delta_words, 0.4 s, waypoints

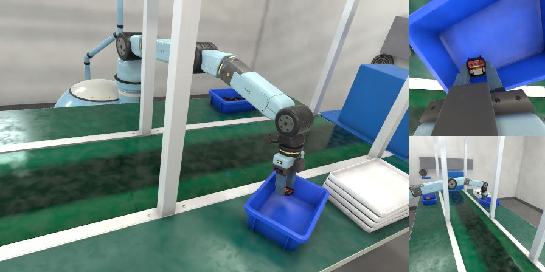R 328 533 684, 12 98 -13, -75 0 -67, 38. Camera 591, 7 49 87, 99 -14 0

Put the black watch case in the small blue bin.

R right 1 down 28 near 3 tipaway 0 close 5
